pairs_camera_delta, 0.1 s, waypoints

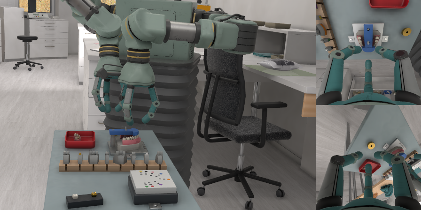R -143 7 1275, 2 100 -9, 29 -9 -95, 33, tips 0 -25 147, 21 12 146, -21 12 147. L -62 34 1140, -7 97 22, -64 -22 73, 39, tips 0 28 147, 24 -14 147, -24 -14 147. Base. Camera 381, 6 -97 -22

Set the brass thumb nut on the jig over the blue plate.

R: position x=+10 y=+14 z=-12 rotation rx=+11.9 ry=+0.1 rz=+2.6 grip=-1 thumb thumb_x=+0 thumb_y=+0 thumb_z=+0 index index_x=+0 index_y=+0 index_z=+1 middle middle_x=+0 middle_y=+0 middle_z=+0 | L: position x=+42 y=-12 z=-1 rotation rx=+0.0 ry=+0.0 rz=+0.1 grip=+28 thumb thumb_x=+0 thumb_y=+16 thumb_z=+0 index index_x=+13 index_y=-7 index_z=+0 middle middle_x=-13 middle_y=-8 middle_z=+0 | base forward=+0 left=+0 turn_left=+0.0
